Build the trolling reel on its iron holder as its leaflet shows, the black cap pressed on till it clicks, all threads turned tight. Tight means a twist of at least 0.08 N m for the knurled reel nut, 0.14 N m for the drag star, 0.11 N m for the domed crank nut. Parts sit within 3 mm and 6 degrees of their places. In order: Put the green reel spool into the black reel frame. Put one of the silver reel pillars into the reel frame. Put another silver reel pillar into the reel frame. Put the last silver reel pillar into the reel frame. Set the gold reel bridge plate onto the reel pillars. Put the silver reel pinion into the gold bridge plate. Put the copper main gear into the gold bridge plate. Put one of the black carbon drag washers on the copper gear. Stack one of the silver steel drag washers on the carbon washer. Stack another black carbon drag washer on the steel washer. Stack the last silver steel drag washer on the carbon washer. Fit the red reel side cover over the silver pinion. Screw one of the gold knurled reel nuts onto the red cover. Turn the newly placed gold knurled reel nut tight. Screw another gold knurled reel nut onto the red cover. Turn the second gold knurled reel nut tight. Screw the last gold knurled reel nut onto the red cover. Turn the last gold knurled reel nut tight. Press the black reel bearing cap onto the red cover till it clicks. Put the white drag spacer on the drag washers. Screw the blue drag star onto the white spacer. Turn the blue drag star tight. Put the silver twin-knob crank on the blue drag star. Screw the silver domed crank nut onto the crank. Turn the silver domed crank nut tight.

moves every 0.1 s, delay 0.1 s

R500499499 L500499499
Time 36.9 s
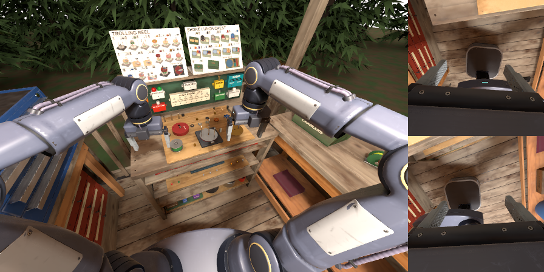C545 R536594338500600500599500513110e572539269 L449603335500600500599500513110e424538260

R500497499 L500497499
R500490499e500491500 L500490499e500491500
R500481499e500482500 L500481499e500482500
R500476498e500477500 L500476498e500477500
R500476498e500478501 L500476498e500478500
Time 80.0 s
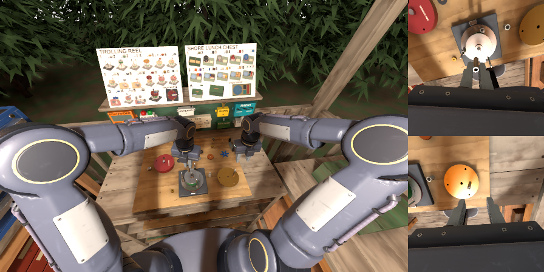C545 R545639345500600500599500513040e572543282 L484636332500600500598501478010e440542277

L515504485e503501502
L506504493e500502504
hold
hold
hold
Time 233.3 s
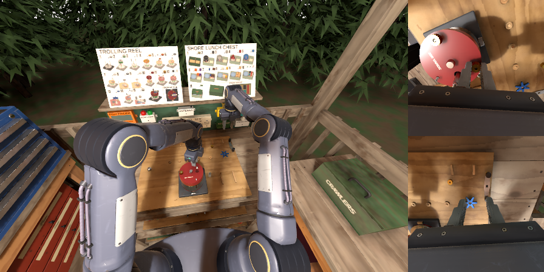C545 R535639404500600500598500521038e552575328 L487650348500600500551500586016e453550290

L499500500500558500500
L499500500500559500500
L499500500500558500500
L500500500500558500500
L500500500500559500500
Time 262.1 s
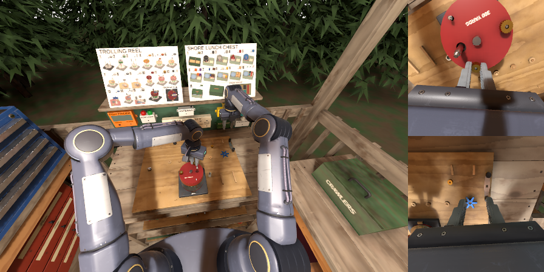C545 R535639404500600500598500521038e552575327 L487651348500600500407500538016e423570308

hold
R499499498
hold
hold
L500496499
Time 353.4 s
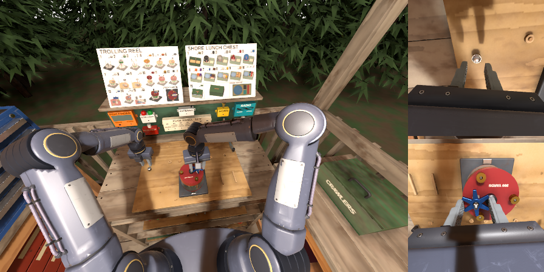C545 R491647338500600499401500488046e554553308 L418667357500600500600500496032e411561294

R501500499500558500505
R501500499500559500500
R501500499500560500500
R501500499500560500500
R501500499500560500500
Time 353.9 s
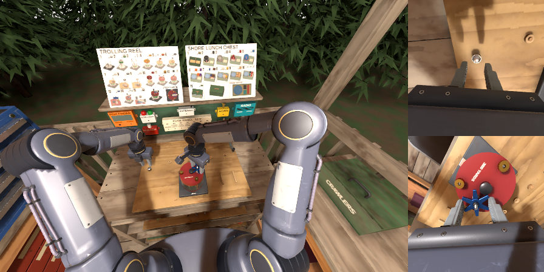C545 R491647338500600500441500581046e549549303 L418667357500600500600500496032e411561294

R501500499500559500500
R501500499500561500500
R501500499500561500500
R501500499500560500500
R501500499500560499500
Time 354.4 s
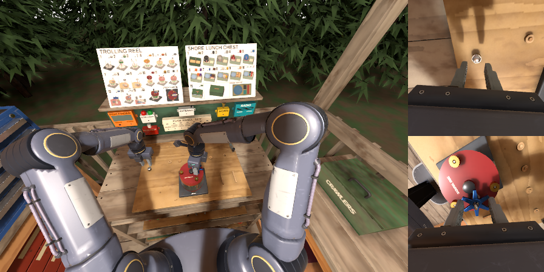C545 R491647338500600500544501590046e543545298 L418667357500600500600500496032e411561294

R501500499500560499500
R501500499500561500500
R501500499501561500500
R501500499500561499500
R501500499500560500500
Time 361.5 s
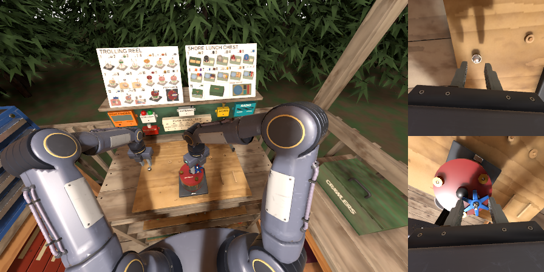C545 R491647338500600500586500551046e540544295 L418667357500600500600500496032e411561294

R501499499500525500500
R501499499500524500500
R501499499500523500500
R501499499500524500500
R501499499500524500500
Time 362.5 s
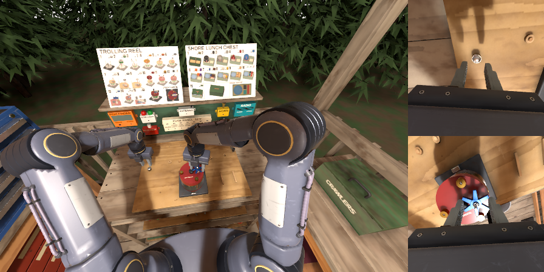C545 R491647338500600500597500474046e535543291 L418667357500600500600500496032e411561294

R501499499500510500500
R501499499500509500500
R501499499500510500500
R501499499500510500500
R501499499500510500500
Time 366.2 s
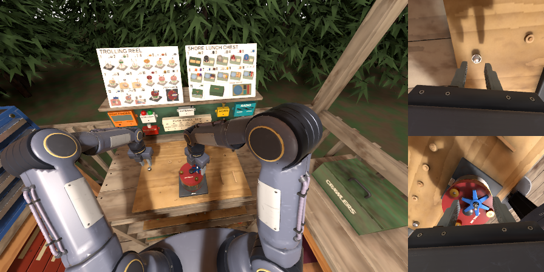C545 R491647338500600500572500431063e531542289 L418667357500600500600500496032e411561294

R501498500
R503486503500499500500
R508476507500497500500
R518480519500492500500
R528493530500487500500
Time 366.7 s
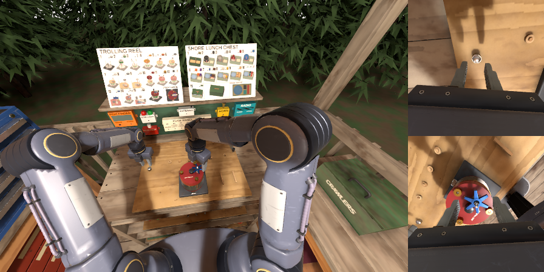C545 R494640342500600500576500435063e535541288 L418667357500600500600500496032e411561295

R533506536500485500500
R533513535500485500500
R533516536500484500500
R532515535501485500500
R533516535501485500500
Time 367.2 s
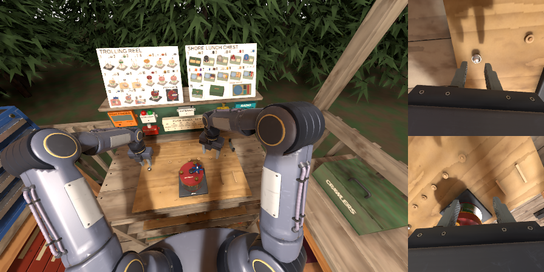C545 R511646361500600500591500458063e541547300 L418667357500600500600500496032e411561294

R532516535500485500500
R532516535500485500500
R532515535501485500500
R532515535501485500500
R532516536501484500500
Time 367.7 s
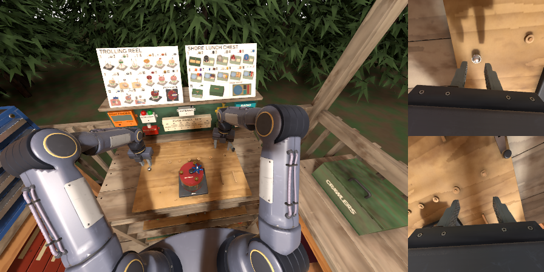C545 R528655380500600500599500485063e546558314 L418667357500600500600500496032e411561294

R532516536500484500500
R532516535500485500500
R530517532501486500500
R526518528501488500500
R517516519501492500500
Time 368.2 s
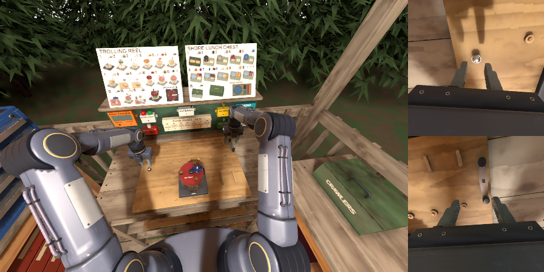C545 R544664398500600500599500511063e553574326 L418667357500600500600500496032e411561294

R510514510501496500500
R504507503501498500500
R501502500
hold
hold
R500499499
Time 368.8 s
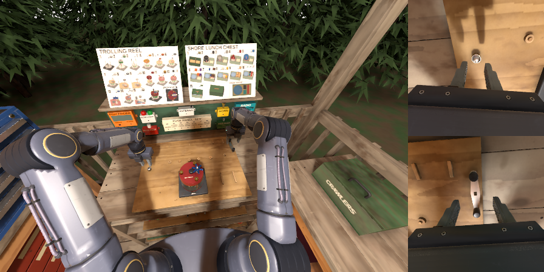C545 R546668401500600500599500515063e554578329 L418667357500600500600500496032e411561294

hold
R499499499
R499499499
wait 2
R500508500500501500474
R500517501500502499500
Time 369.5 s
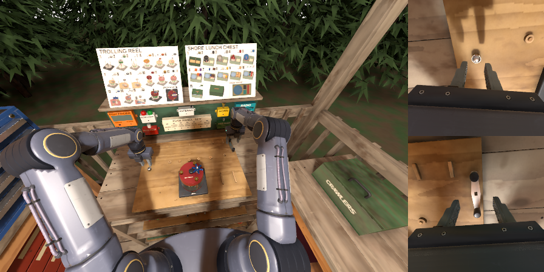C545 R546669401500600500599500515063e553579329 L418667357500600500600500496032e411561294

R500522501
R500521500
R500516498
R500510498
R500504499
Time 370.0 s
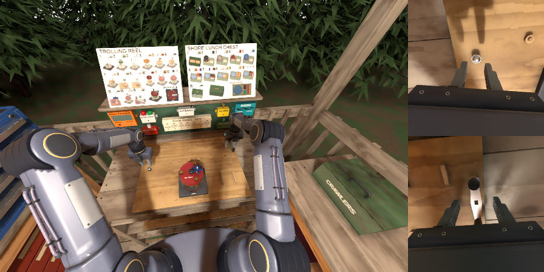C545 R546679401501600500599499514063e552584332 L418667357500600500600500496032e411561294

hold
hold
hold
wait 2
R501500499500500500463
hold
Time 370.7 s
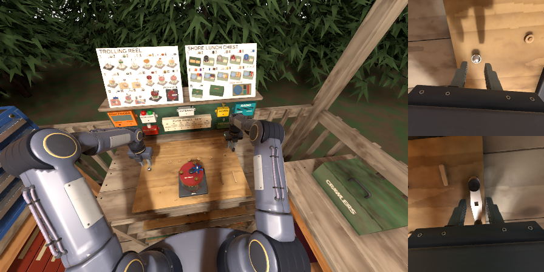C545 R546679401501600500599499514037e552584332 L418667357500600500600500496032e411561294

hold
hold
hold
hold
R498491496500498501500
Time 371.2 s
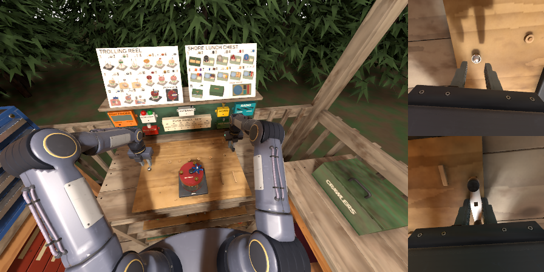C545 R546679401501600500599499514021e553584332 L418667357500600500600500496032e411561294

R494478492500495501500
R487469485500490500500
R478467474500483500500
R472471467500478500500
R469474463500475500500
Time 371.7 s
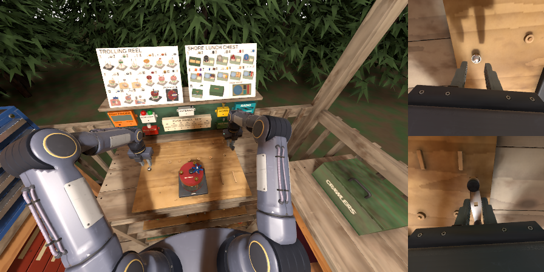C545 R539667394500600500595500532021e552570324 L418667357500600500600500496032e411561294

R469476462499474500500
R468476462499474500500
R469477463500474500500
R468477462500474500500
R469477462499474500500
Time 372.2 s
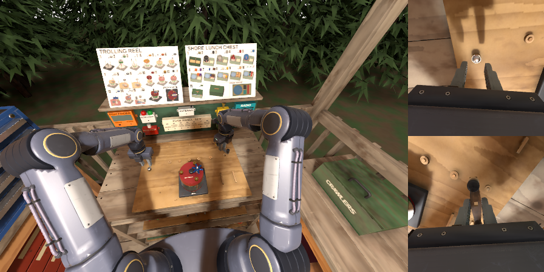C545 R523655375500600501570500572021e551556311 L418667357500600500600500496032e411561294

R468477461499474500500
R469477462500475500500
R468477462500475500500
R469477463499474500500
R469477463499474500500
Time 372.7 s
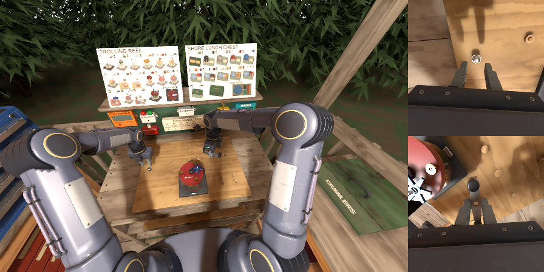C545 R506643355500600500530500595021e551548301 L418667357500600500600500496032e411561294

R470480463500475500500
R471486464500477500500
R477496472499481500500
R487507484499489501500
R495510493500495501500
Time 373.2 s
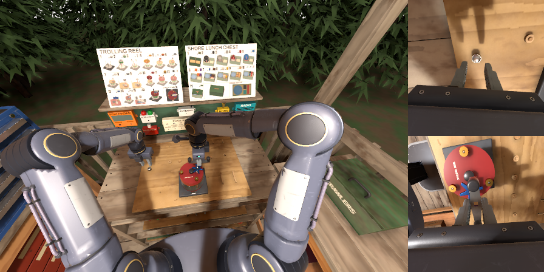C545 R491637339501600500489500599021e549545298 L418667357500600500600500496032e411561295

R499505497
hold
hold
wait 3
R502500499
hold
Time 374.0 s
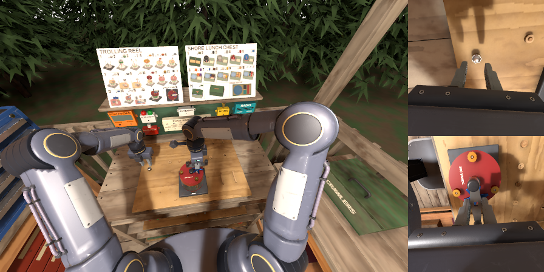C545 R490639338500600500487500599021e548545298 L418667357500600500600500496032e411561294

hold
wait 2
R500500499
R500501499
R500502499
R500502499
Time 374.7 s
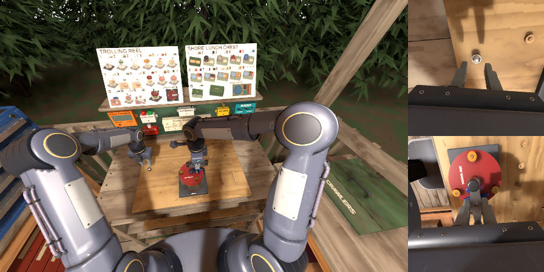C545 R491640338500600500487500599021e548546298 L418667357500600500600500496032e411561294

R501502499
R501503499
R501504499
R500505499
R500505499
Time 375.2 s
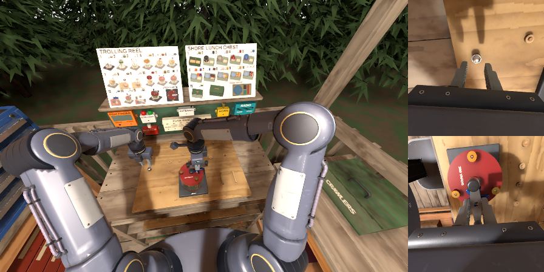C545 R491642338500600500487500599021e548546299 L418667357500600500600500496032e411561294

R501505499
R501505499
R501503499
hold
hold
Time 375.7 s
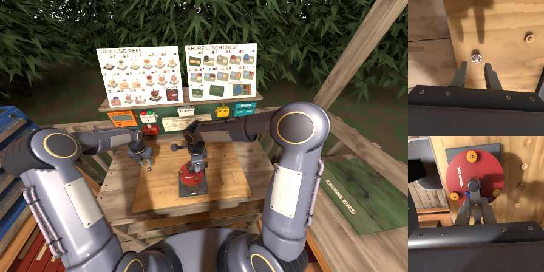C545 R491645338500600500487500599021e547547300 L418667357500600500600500496032e411561294

R501500499500500500510
hold
hold
R500499500
hold
R500499499
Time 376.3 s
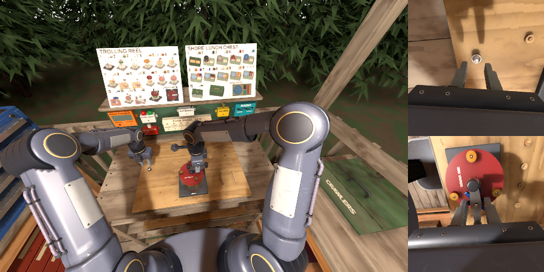C545 R490645338500600500487500599031e547547300 L418667357500600500600500496032e411561294

R501497499 L501501499
R502484499500501500500 L501508499
R506471500500504500500 L501516499
R518466501500514500500 L501520499
R532470503500526500500 L501520499
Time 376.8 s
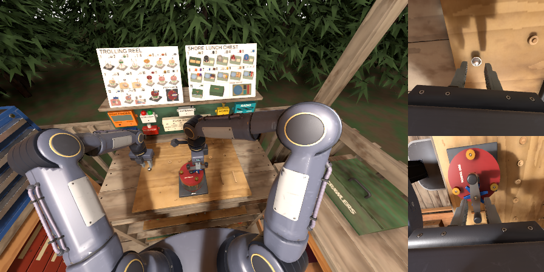C545 R494635338500600500496500600031e551544295 L418673357500600500600500496032e411564297

R543482505500535500500 L501516499
R550494505500540500500 L501510499
R553500506500543500500 L500505499
R553501506500543500500 L500501499
R552502506500543500500
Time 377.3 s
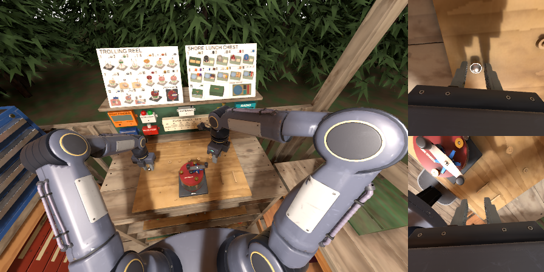C545 R518631342499600500562500578031e562540284 L418678357500600500600500496032e411567299

R553502506500543499500
R550501506500541499500
R544501505500536500500
R534501503500527500500
R522501502500518500500
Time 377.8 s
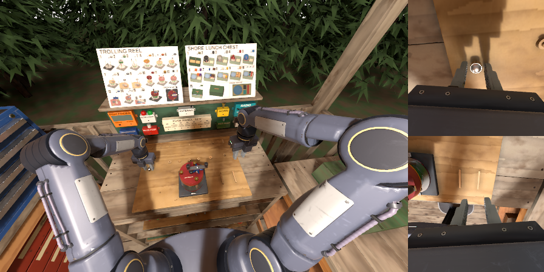C545 R542632345499600500598501521031e567540277 L418678357500600500600500496032e411567299

R511500501500509500500
R503499500500503499500
hold
hold
hold
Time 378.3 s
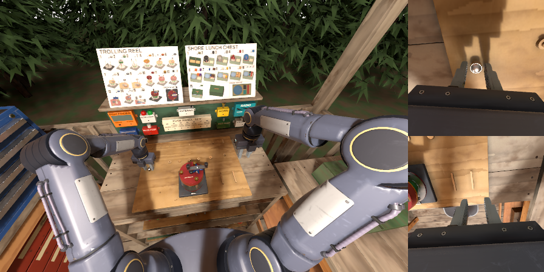C545 R545632345500600500599500513031e567540277 L418678357500600500600500496032e411567299

hold
hold
R500500498
hold
hold
R500499499
hold
L500499499500500500468
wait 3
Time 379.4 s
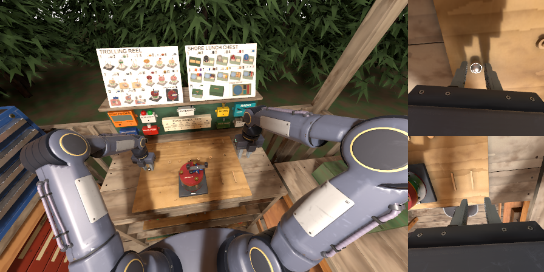C545 R545632345500600500599500513031e567540277 L418678357500600500600500496021e411567299

hold
hold
L501491499
L502476499500499500500
L509462497500493500500
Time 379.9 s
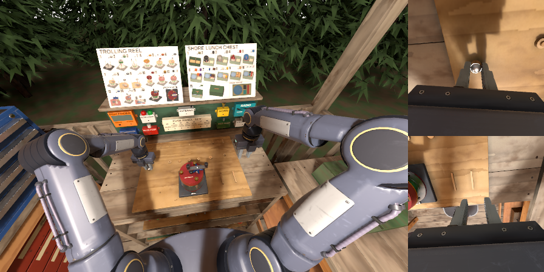C545 R545632345500600500599500513031e567540277 L418674357500600500600500497020e411564297

L519456494500484500500
L530457492500474500500
L540464489500466500500
L546470488500461500500
L547473487500459500500
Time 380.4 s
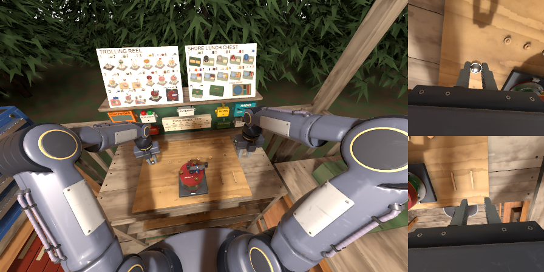C545 R545632345500600500599500513031e567540277 L432655354500600500593500537020e419554290

L548473487500458500500
L547475486500458500500
L547474486500457500500
L547474486500458500500
L548473487500458499500
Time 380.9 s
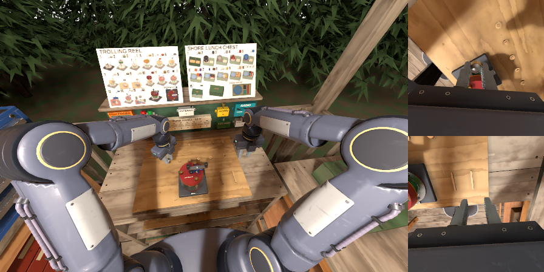C545 R545632345500600500599500513031e567540277 L459641346499600500534500594020e436544281

L548474487500458499500
L547475487500458500500e523494490
L548476486500456500500
L543489487500461500500
L536509490500468500500
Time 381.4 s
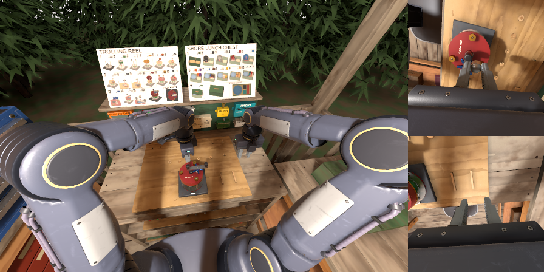C545 R545632345500600500599500513031e567540278 L484629340500600500461500592020e449541276

L524522493500478500500
L510522496
L501515498500497499500
L498506499
hold
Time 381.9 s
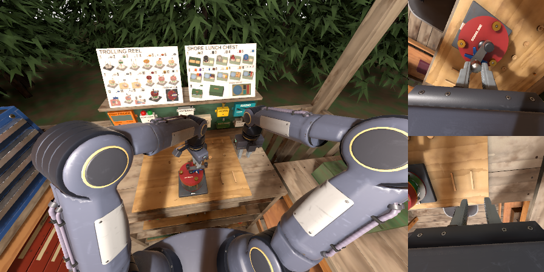C545 R545632345500600500599500513031e567540278 L490638338500600499443501582020e456543278

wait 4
L498500499
hold
hold
hold
L500499499501500500500
L500500498
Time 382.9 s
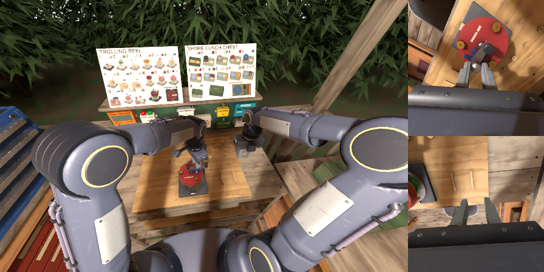C545 R545632345500600500599500513031e567540278 L490638338500600500443500582020e455543278

L500501498
L499502499
L499502499
L499502499
L500502499
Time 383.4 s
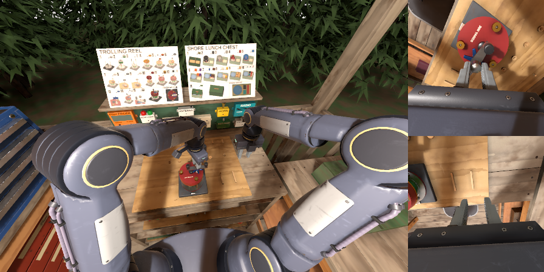C545 R545632345500600500599500513031e567540278 L490639338500600500443500582020e456543278

L500503499
L499503499
L499503499
hold
L499499499
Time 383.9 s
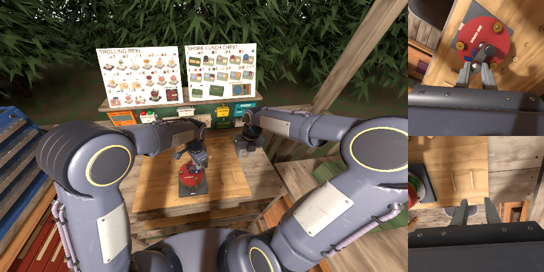C545 R545632345500600500599500513031e567540278 L490641338500600500443500582020e456543279

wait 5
L499499499500504500500
L499499499500511500500
L499499499500530500500
L499499499500549500500
L499499499500558500500
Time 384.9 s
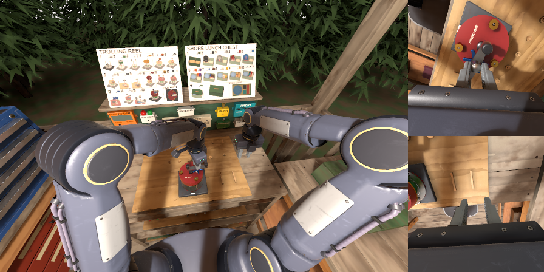C545 R545632345500600500599500513031e567540278 L490641338500600500471500596020e453543281

L499499499501558500500
L499499499501560500500
L499499499500559500500
L499499499500560500500
L499499499500559500500
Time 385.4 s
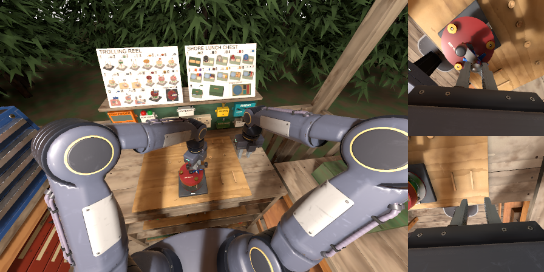C545 R545632345500600500599500513031e567540277 L490641338500600500570500571020e445545285

L499499499500559500500
L499499499500559500500
L499499499500559500500e485508511
L499499499500560500500
L499499499500560500500
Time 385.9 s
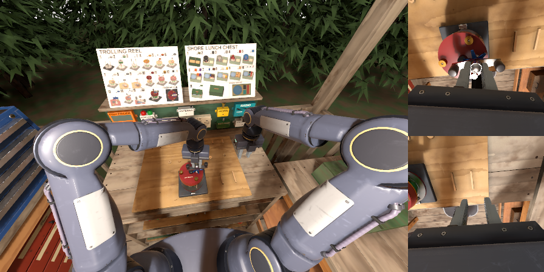C545 R545632345500600500599500513031e567540277 L490641338500600500596500472020e438549290

L499499499500561500500
L499499499500559500500
L499499499500559500500
L499499499500559500500
L499499499500559500500
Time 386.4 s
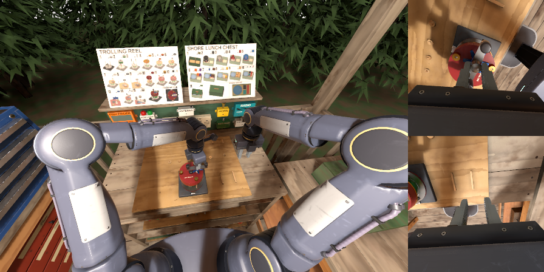C545 R545632345500600500599500513031e567540277 L490641338500600499518499402020e432554295

L499499499500559500500e487513511
L499499499500559500500
L499499499500560500500
L499499499500560500500
L499499499500559500500
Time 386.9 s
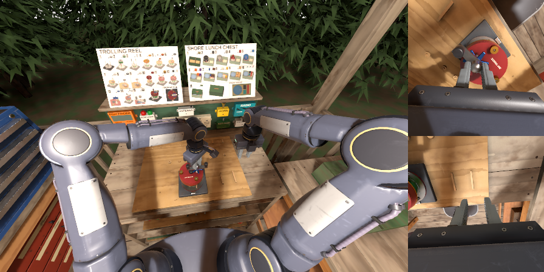C545 R545632345500600500599500513031e567540277 L490641338499600500422499438020e426560300

L499499499500560500500
L499499499500559500500e489516511
L499499499500556500500
L499499499500535500500
L499499499500513500500
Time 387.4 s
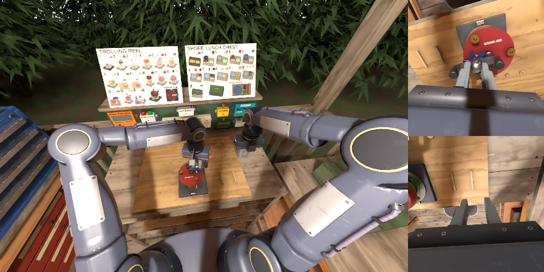C545 R545632345500600500599500513031e567540277 L490641338499600500406499535020e421566305

hold
hold
L499499499500496500510
L499499499500488500508
L499500499500469500500
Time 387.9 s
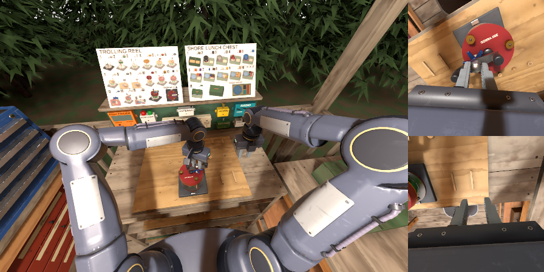C545 R545632345500600500599500513031e567540277 L490641338500600500407500537020e421566304

L499500499500451500500
L500499498500442500500
L500499499500439500500
L500499499500439500500e509488492
L500499499500440500500
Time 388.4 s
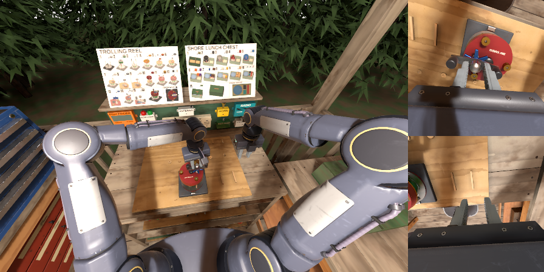C545 R545632345500600500599500513031e567540277 L490641338500600499414500449028e426559300

L500499498500440500500
L500499499500440500500
L500499499500441500500
L499499499500441500500
L499500498500440500500
